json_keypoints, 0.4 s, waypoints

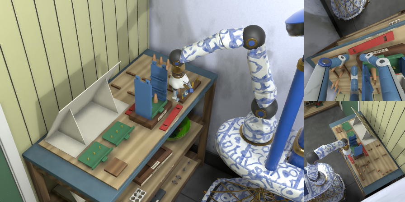R 448 56 142, 1 -19 -98, 80 59 -11, 30, tips 0 -23 147, 20 12 147, -20 12 147. Base. Camera -161 1245 1290, 40 -63 -67, -84 -54 0
{"arm": {"points": [446.7, 78.3, 260.2, 427.7, 41.1, 144.9, 467.8, 70.6, 139.7], "thumb": [0.0, -22.8, 146.7], "index": [20.2, 11.6, 146.5], "middle": [-19.8, 11.6, 146.8]}, "base": [0.0, 0.0, 0.000]}

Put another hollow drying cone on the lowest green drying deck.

{"arm": {"points": [475.5, -20.3, 227.8, 460.7, -47.7, 109.3, 491.3, -8.6, 106.8], "index": [20.3, 11.5, 146.5], "middle": [-19.5, 11.4, 146.8]}}
